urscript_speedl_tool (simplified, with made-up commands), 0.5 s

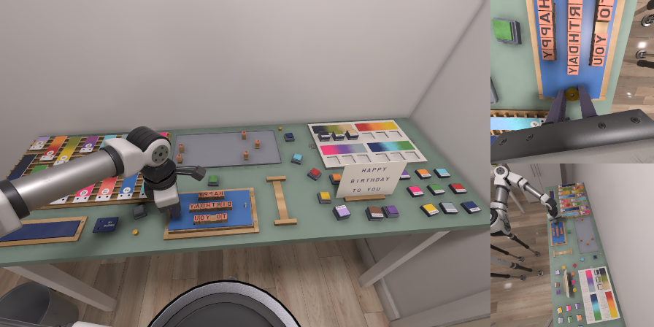R -186 532 322, 0 100 0, 33 0 -94, 24. Base. Head -13 48. Camera 571, 0 74 67, 100 0 0

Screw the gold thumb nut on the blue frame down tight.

speedl(in_tool([0.000, 0.000, 0.000, 0.01, -0.01, 2.12]), a=5)
rq_move(226)
set_base([0.000, 0.000, 0.000])
set_head([0.00, 0.00])
